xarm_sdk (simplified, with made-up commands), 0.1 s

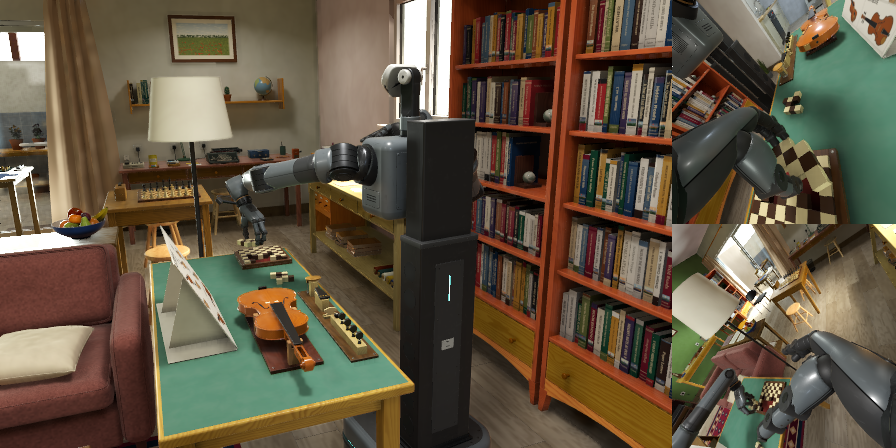R 519 -130 461, -11 94 -32, 95 0 -30, 96, tips 17 -13 122, 29 106 124, 6 107 125, -18 107 121. L 546 383 107, 0 -1 -100, 93 37 0, 57, tips 16 -10 123, 27 -83 125, 6 -83 125, -13 -42 57. Camera -1361 962 661, 87 -43 -25, -45 -89 -2
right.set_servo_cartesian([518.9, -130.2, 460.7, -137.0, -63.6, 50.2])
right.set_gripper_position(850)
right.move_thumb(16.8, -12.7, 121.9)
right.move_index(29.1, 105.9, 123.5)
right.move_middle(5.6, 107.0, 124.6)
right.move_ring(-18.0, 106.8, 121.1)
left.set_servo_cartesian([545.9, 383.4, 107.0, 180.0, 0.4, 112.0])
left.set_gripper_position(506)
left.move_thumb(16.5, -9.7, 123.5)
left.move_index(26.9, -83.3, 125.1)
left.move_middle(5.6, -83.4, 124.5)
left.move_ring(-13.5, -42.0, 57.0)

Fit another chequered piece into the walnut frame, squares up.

right.set_servo_cartesian([518.5, -130.0, 461.3, -137.0, -63.7, 50.4])
left.set_servo_cartesian([549.8, 370.0, 93.9, 180.0, 0.4, 93.0])
left.set_gripper_position(374)
left.move_thumb(17.6, -25.6, 121.9)
left.move_index(25.9, -75.0, 124.8)
left.move_middle(5.6, -75.3, 123.4)
left.move_ring(-13.2, -41.2, 57.6)
